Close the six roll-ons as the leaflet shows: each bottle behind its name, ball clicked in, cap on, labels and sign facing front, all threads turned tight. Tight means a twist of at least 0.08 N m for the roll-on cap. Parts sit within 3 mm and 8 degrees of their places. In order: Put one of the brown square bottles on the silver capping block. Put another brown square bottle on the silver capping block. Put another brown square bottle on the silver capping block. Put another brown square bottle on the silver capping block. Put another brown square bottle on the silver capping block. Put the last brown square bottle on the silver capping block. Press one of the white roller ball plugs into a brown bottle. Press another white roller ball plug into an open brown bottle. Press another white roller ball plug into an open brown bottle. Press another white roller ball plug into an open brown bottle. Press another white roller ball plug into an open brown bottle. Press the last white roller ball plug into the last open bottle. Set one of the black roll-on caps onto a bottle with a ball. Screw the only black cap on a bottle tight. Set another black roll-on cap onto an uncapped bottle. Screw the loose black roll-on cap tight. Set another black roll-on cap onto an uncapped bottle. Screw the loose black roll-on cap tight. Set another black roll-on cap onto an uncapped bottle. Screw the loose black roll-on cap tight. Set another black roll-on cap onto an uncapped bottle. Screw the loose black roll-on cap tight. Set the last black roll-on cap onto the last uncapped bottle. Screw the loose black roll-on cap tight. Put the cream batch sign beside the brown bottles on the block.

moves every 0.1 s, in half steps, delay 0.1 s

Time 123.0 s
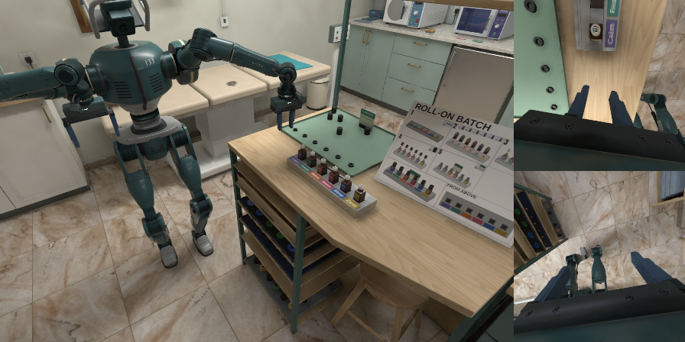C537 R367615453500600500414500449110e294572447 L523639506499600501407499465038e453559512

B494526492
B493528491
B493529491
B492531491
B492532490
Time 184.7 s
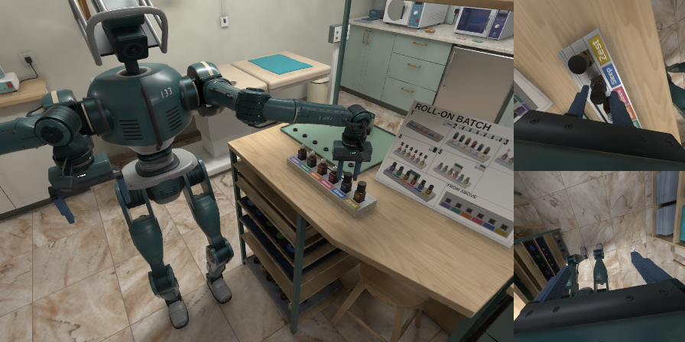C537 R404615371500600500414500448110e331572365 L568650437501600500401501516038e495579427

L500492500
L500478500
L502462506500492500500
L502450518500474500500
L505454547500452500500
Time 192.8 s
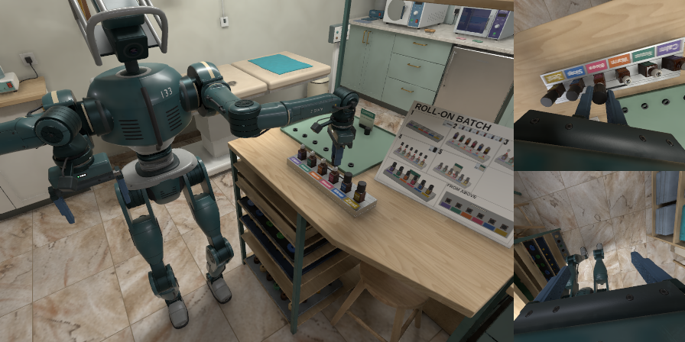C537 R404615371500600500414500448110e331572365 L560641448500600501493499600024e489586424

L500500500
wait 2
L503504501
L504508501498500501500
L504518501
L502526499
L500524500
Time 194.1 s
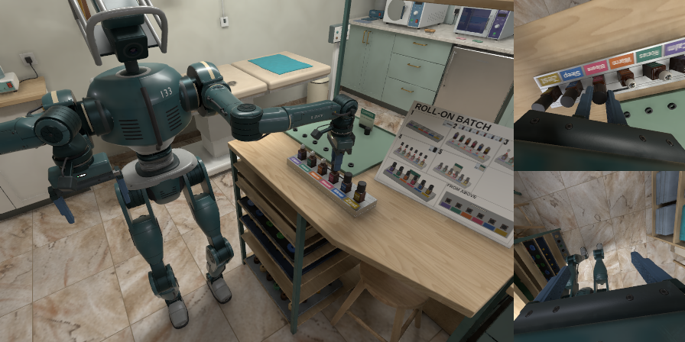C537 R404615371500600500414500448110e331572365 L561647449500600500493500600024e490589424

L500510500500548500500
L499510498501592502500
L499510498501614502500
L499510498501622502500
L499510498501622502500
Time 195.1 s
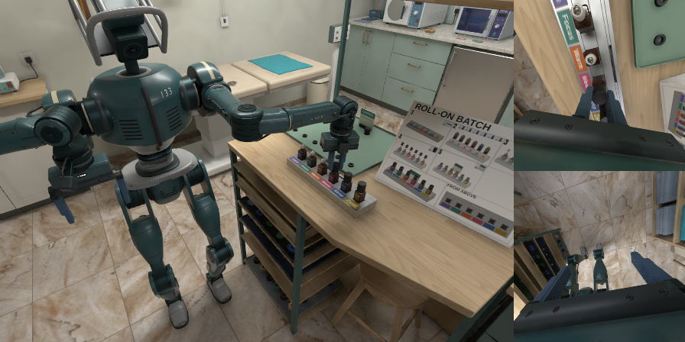C537 R404615371500600500414500448110e331572365 L561648448500600500600500498024e490590424

L501502502499620498500
L503502501499620498500
L502502499500620500500
L502502499502620499500
L502502499499620498500
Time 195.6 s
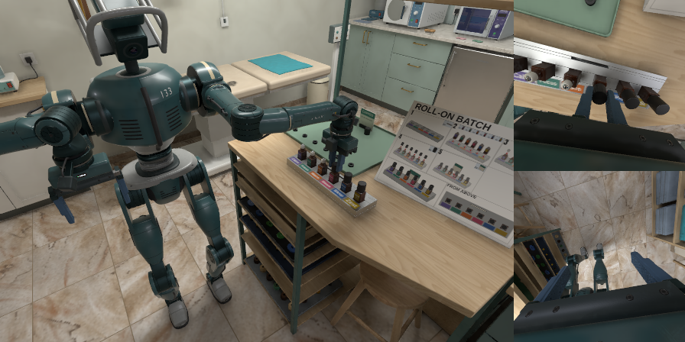C537 R404615371500600500414500448110e331572365 L561649449499600500544500410024e490589424

L502502499499622498500
L502502499499620498500
L502502499499618498500
L502502499500618500500
L502502499500620500500
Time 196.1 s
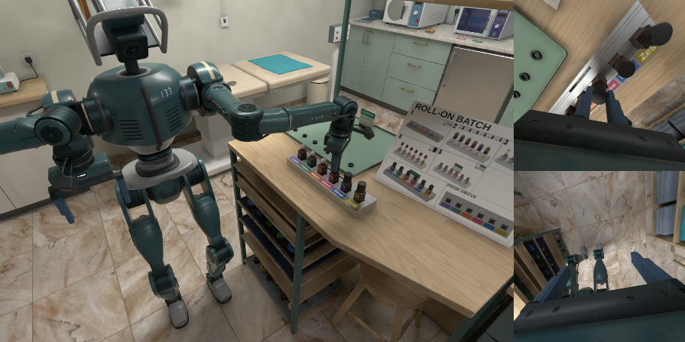C537 R404615371500600500414500448110e331572365 L561649449500600500440500420024e490589424

L501502497497620499500e503492501
L499502498497620499500
L499502498500620500500
L499502498500622500500
L499502498500620500500
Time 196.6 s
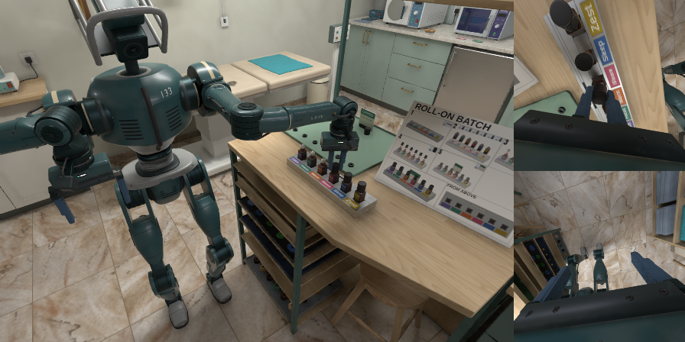C537 R404615371500600500414500448110e331572365 L561649449500600500401500517024e490588424

L500502500498612501500
L500502500498570501500
L500502500500526500500
hold
hold
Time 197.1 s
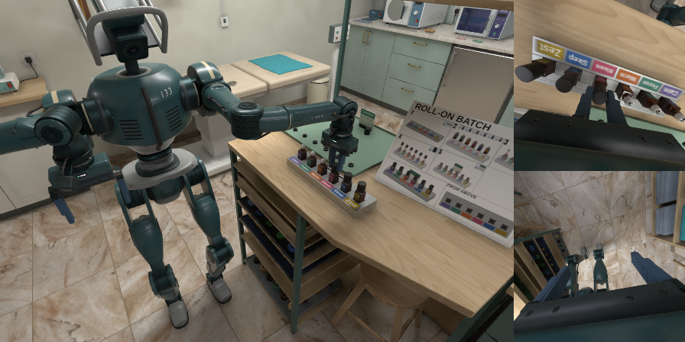C537 R404615371500600500414500448110e331572365 L561649449501600500440500580024e490588424

L500502500499450503510
L500502500499402503508
L500502500500378500500
L500500500500378500500
L500500500500378500500
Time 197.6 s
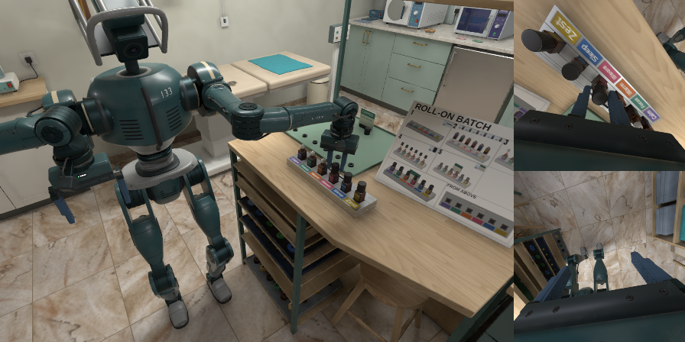C537 R404615371500600500414500448110e331572365 L561649449500600500406500535032e490589424

L500500500500378500500
L500500500500378500500
L500498500500378500500
L500500500500380500500
L500500500500378500500
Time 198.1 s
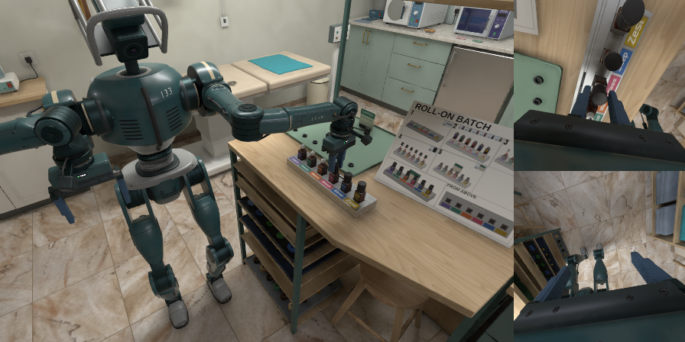C537 R404615371500600500414500448110e331572365 L561649449500600500427500431032e490589424

L500500500500378500500
L500500500500378500500
L500500500500378500500
L500500500500376500500
L500500500501378502500
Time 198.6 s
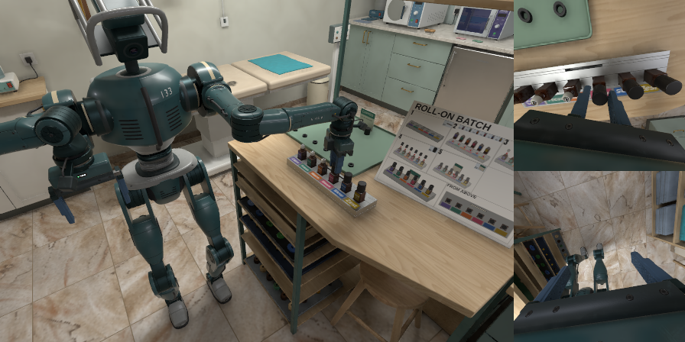C537 R404615371500600500414500448110e331572365 L561649449500600499529499404032e490590424

L500500500501378502500
L502500499500380500500
L500500500500378500500
L500500500500380500500
L500500500500378500500
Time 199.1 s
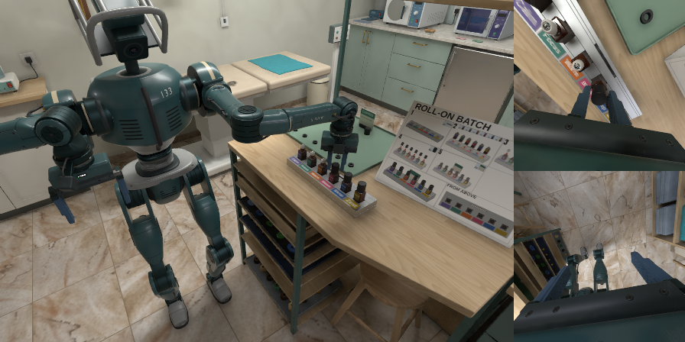C537 R404615371500600500414500448110e331572365 L561649449500600500599500485032e490590424

L500500500500378500500
L500500500501378502500
L500500500501378502500
L500500500500378500500
L500500500500378500500
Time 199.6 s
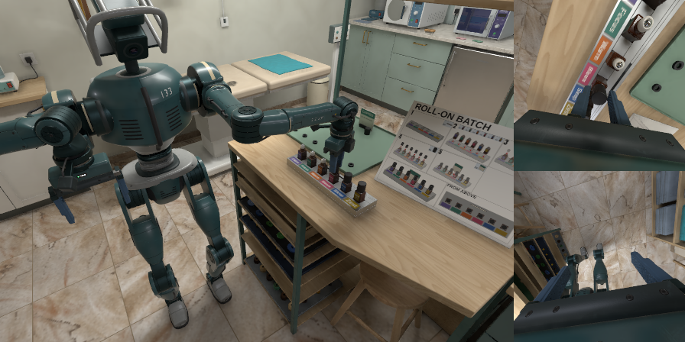C537 R404615371500600500414500448110e331572365 L561649449500600500557500582032e490591424

L500500500500388500500
L500500500500430500500
L500500500500474500500
hold
hold
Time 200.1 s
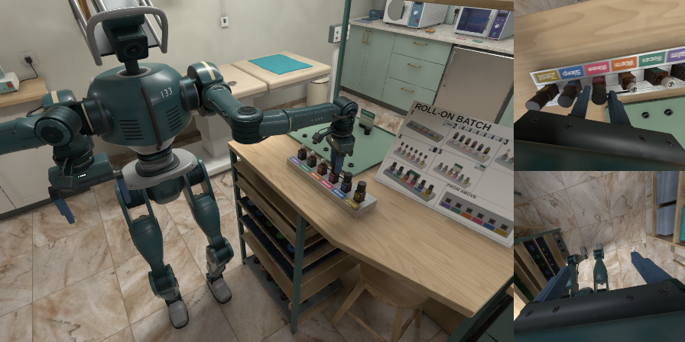C537 R404615371500600500414500448110e331572365 L561649449500600500484500599032e490591424

L500500500500550500468e503492501
L500500500500598500500
L500500500500620500500
L500502500500622500500
L500502500500622500500
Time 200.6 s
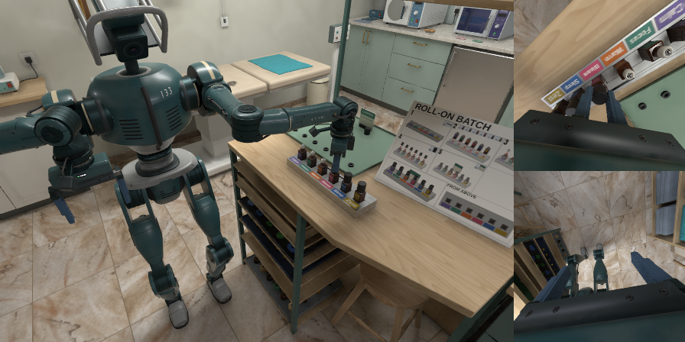C537 R404615371500600500414500448110e331572365 L561649449500600500539500592024e490590424

L500502500500622500500
L500502500500624500500
L500502500500622500500
L500502500500620500500
L500502500500622500500
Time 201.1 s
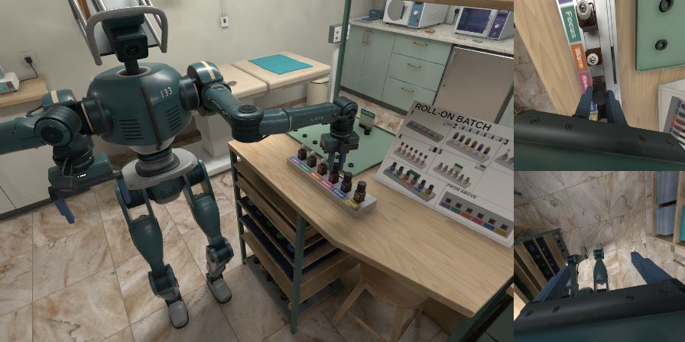C537 R404615371500600500414500448110e331572365 L561649449500600500600500505024e490590424

L500502500500622500500
L500502500500622500500
L500502500500620500500
L500502500500620500500
L500502500500622500500
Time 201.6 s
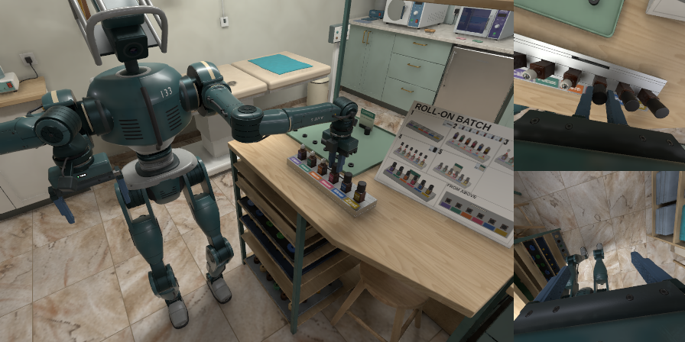C537 R404615371500600500414500448110e331572365 L561649449500600500548500412024e490590424

L500502500500624500500e503492501
L500502500500622500500
L500502500500622500500
L502502499500622500500
L502502499500620500500
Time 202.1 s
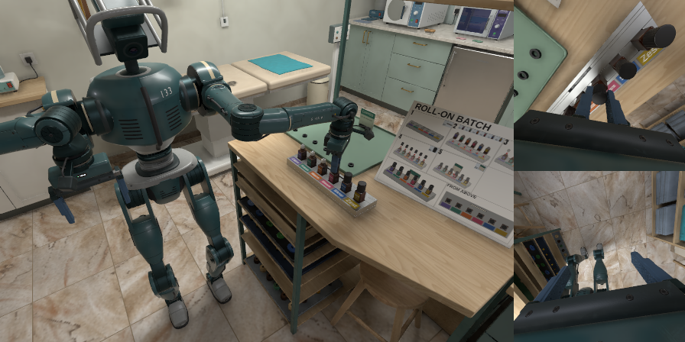C537 R404615371500600500414500448110e331572365 L561649449500600500442500419024e490589424

L500502500500620500500
L500502500500620500500
L499502498500622500500
L499502498500622500500
L499502498500622500500
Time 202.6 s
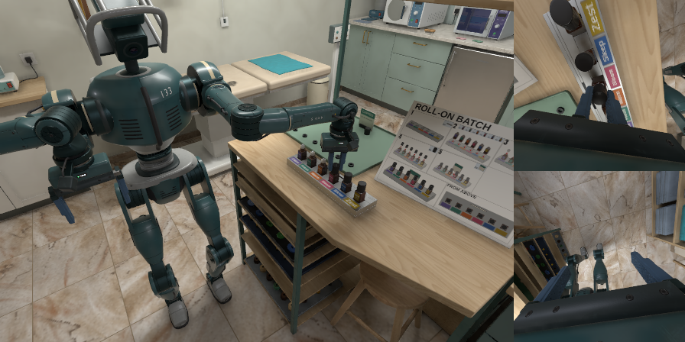C537 R404615371500600500414500448110e331572365 L561650449500600500400500504024e490589424

L500502500498614501500
L500502500498574501500
hold
L499502498500504500500
hold
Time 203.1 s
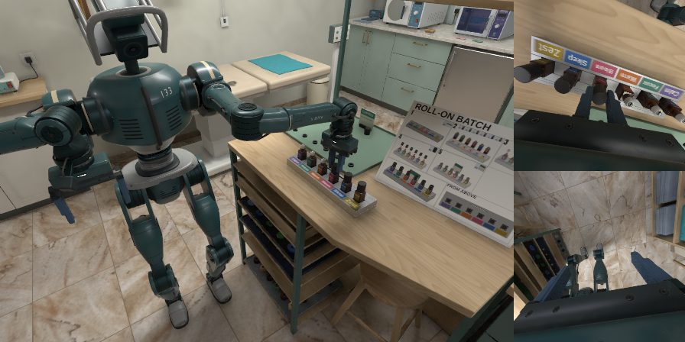C537 R404615371500600500414500448110e331572365 L561650449500600500440500580024e490589424

L499502498501492502510
L499502498501450502508
L500500500500406500500
L503498501499384498500
L501498502499378498500
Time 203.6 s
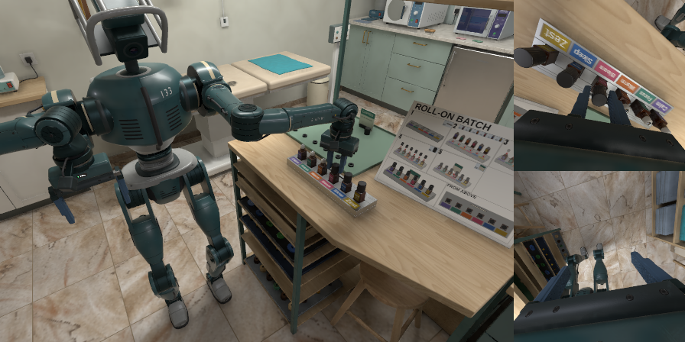C537 R404615371500600500414500448110e331572365 L561650448500600500416500555032e490589424

L500500500500378500500
L500500500498378501500
L500500500500380500500
L500500500500380500500
L500500500500378500500
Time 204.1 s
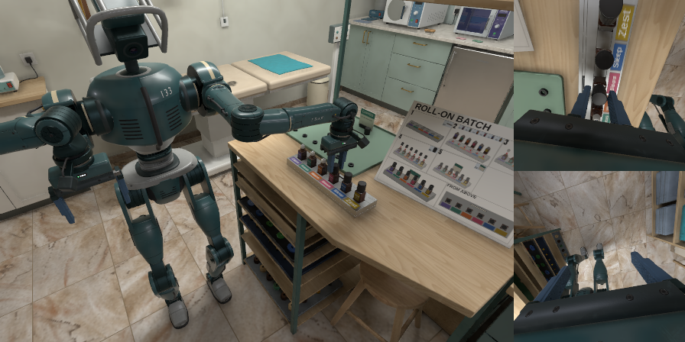C537 R404615371500600500414500448110e331572365 L561650449500600500414500449032e490590424

L500500500500378500500
L500500500500378500500
L500500500500380500500
L500500500500378500500
L500500500500380500500
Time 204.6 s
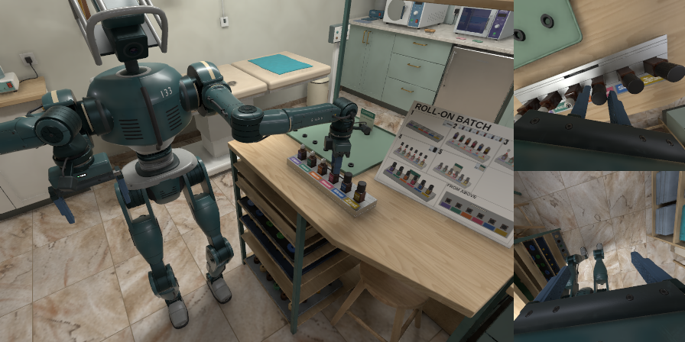C537 R404615371500600500414500448110e331572365 L561650449500600500509500400032e490590424

L500500500500380500500
L500500500500380500500
L500500500500380500500
L500500500500380500500
L500500500501378502500
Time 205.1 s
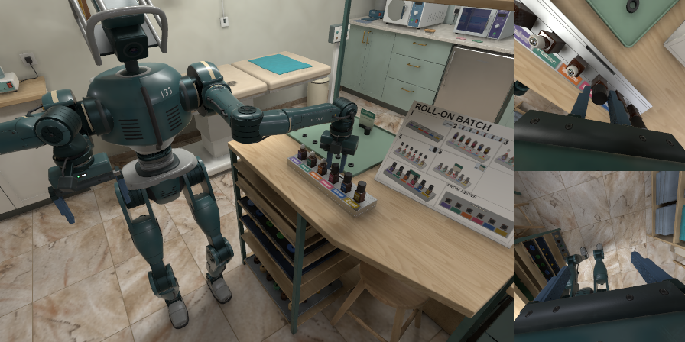C537 R404615371500600500414500448110e331572365 L561650449500600500593500463032e490591424

L500500500501378502500
L500500500500378500500
L500500500500378500500
L500500500500378500500
L500500500500380500500
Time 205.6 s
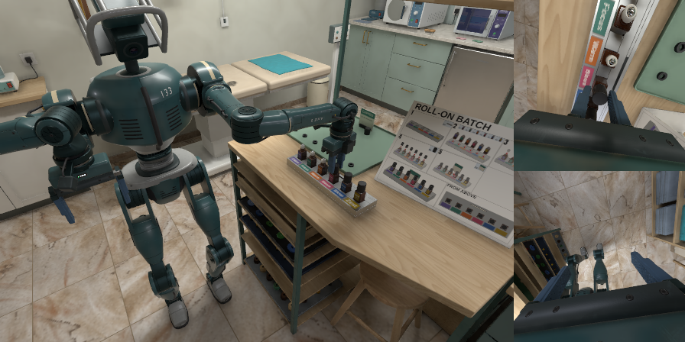C537 R404615371500600500414500448110e331572365 L561650449500600500573500568032e490591424

L500500500500378500500
L500500500500384500500
L500500500500428500500
L500500500500474500500
hold
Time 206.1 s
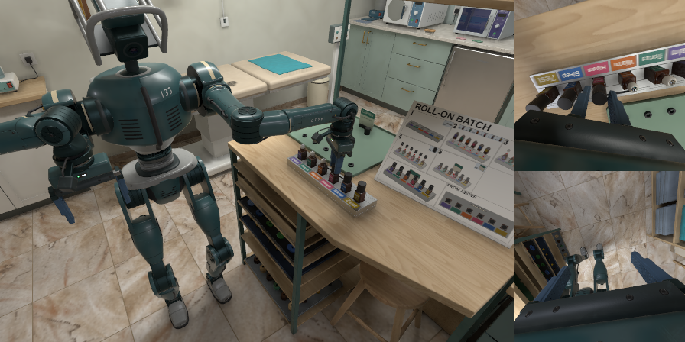C537 R404615371500600500414500448110e331572365 L561650449500600500486500599032e490591424

hold
L500500500500544500468
L500502500500588500500
L500502500500608500500e501490502
L500502500500608500500
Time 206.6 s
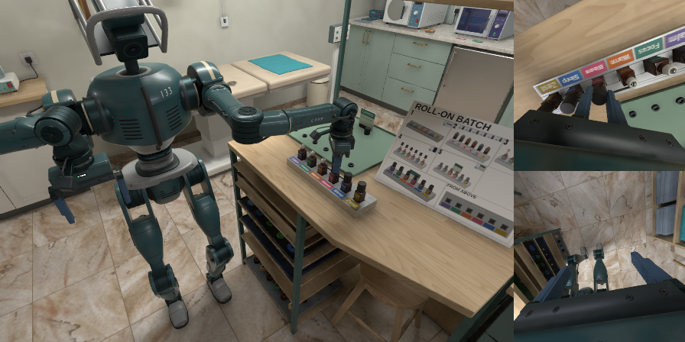C537 R404615371500600500414500448110e331572365 L561650449500600500505500600025e490591424

L500502500500608500500
L500502500500608500500
L502502499500610500500
L502502499500608500500
L499502498500610500500
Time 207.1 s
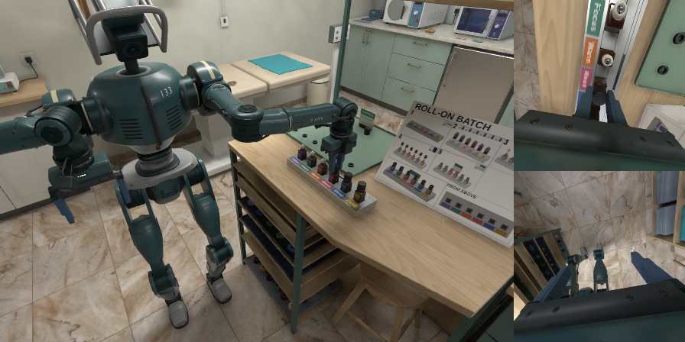C537 R404615371500600500414500448110e331572365 L561650449500600500591500542024e490590424

L499502498500608500500
L499502498500608500500
L500502500498610501500
L500502500498608501500
L499502498500608500500
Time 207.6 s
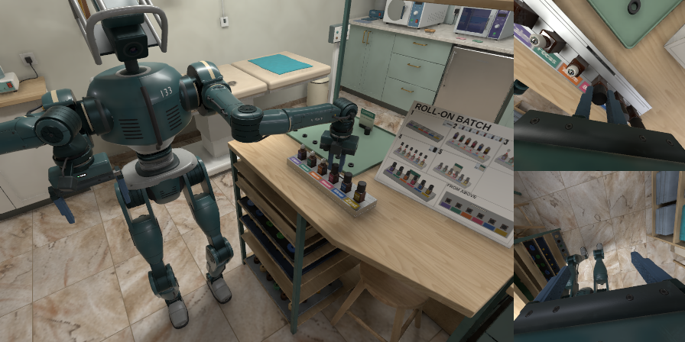C537 R404615371500600500414500448110e331572365 L561650449500600500584500446024e490590424

L499502498500608500500
L500502500500608500500
L500502500498608501500
L500502500498608501500
L499502498500608500500
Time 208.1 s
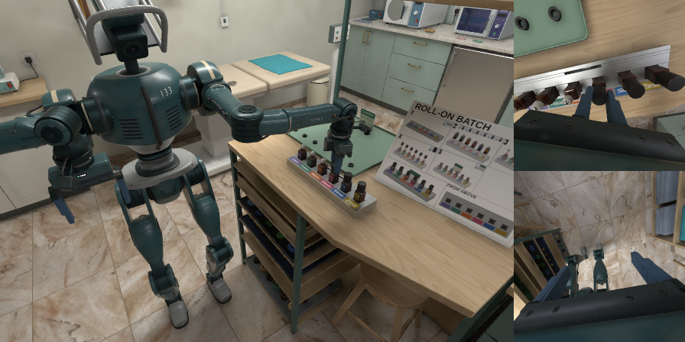C537 R404615371500600500414500448110e331572365 L561650449500600500500500400024e490590424

L499502498500604500500
L500502500500586500500
L500502500500568500500
L500502500500556500500
L500502500500554500500
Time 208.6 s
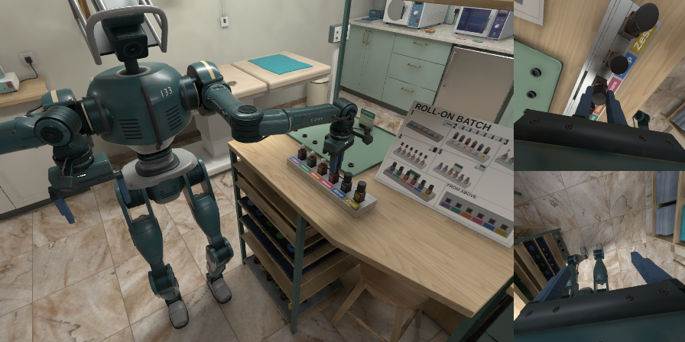C537 R404615371500600500414500448110e331572365 L561650449500600500426500433024e490590424

L500502500501554502500
L500502500500554500500
L500502500500554500500
L500502500500554500500
L500502500500554500500e503494501
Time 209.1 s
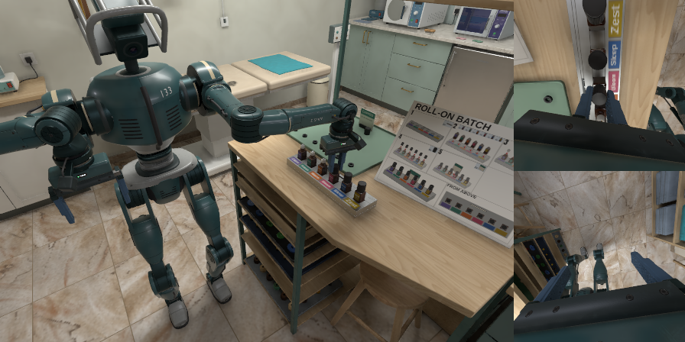C537 R404615371500600500414500448110e331572365 L561650449500600500403500477024e490590424

L500502500500554500500
L500502500500554500500
L500502500500556500500
L500502500500554500500
L500502500500554500500
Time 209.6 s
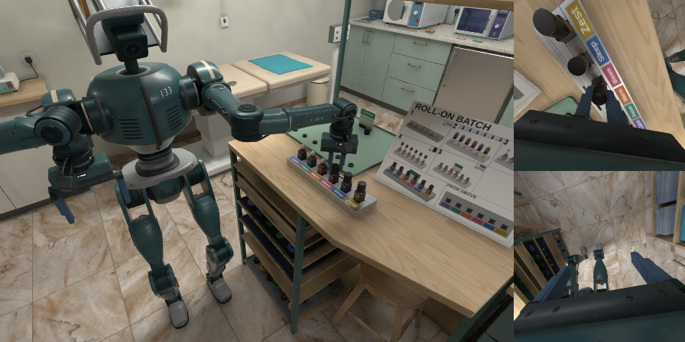C537 R404615371500600500414500448110e331572365 L561650449500600500404500527024e490590424

L500502500500554500500
L500502500500556500500
L500502500500556500500
L500502500500552500500
L500500500500486500500
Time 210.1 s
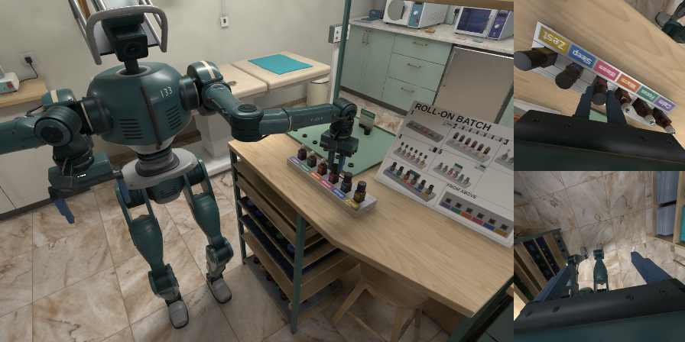C537 R404615371500600500414500448110e331572365 L561650449500600500429500570024e490590424

hold
hold
hold
hold
L500500500500510500500
L500500500500522500500
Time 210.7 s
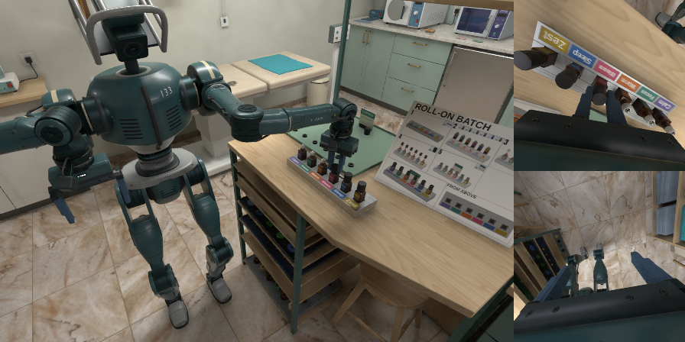C537 R404615371500600500414500448110e331572365 L561650449500600500425500566024e490590424

L500500500500528500500
L500500500500526500500
L500500500500516500500
hold
L500500500500504500500
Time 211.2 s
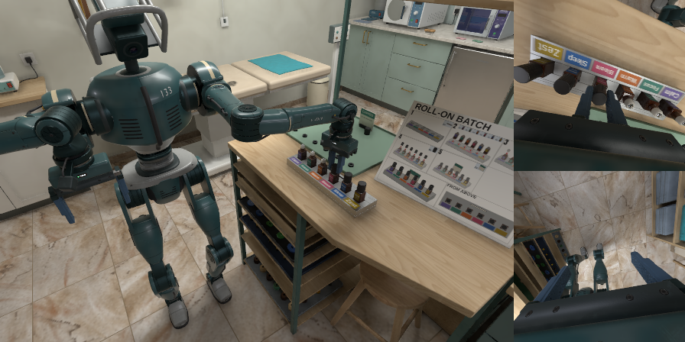C537 R404615371500600500414500448110e331572365 L561650449500600500438500579024e490590424

hold
L500500500500504500514
hold
L500500500500502500500
hold
L500498500
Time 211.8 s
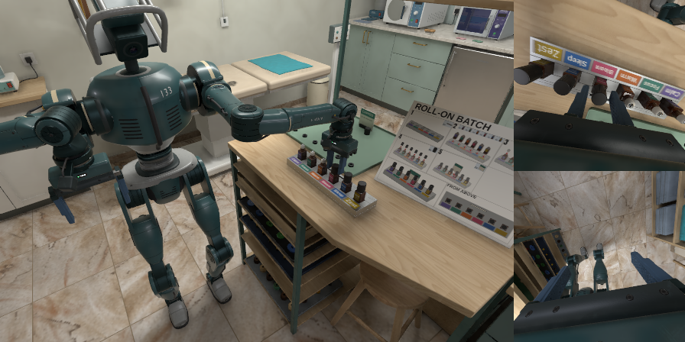C537 R404615371500600500414500448110e331572365 L561650449500600500440500580038e490590424

L500486500
L501470502500498500500
L501450510500490500500
L505440526500478500500
L514448561500462500500
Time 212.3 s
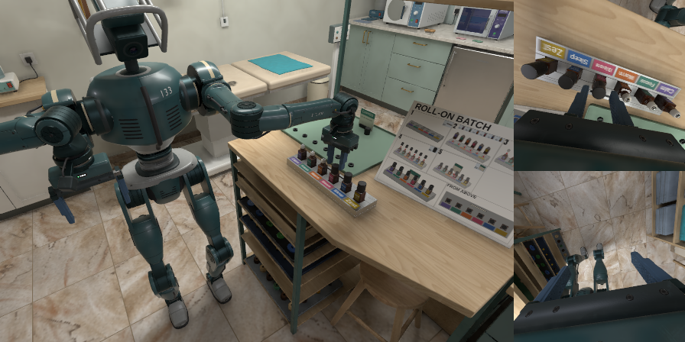C537 R404615371500600500414500448110e331572365 L561644449500600500438500578038e490587424

L521462594500452500500
L524480616501446502500
L527492624501446502500
L528498626500446500500
L528500626499446498500
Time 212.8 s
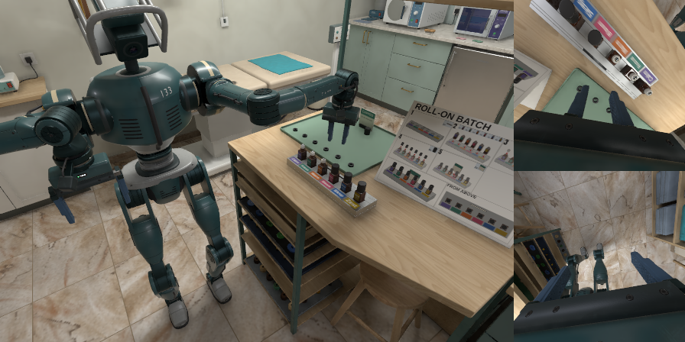C537 R404615371500600500414500448110e331572365 L566635474500600500411500545038e504582433

L527500624500446500500
L526502620500446500500
L522508604502446499500
L519512580502448499500
L510516549502456499500
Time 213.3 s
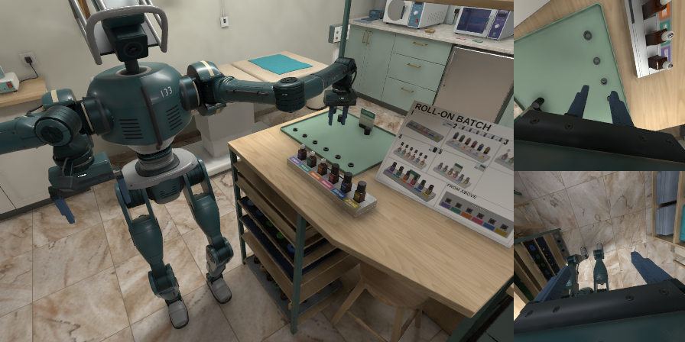C537 R404615371500600500414500448110e331572365 L573636506500600500400500497038e521582452

L506518523500470500500
L503512508500484500500
hold
hold
hold
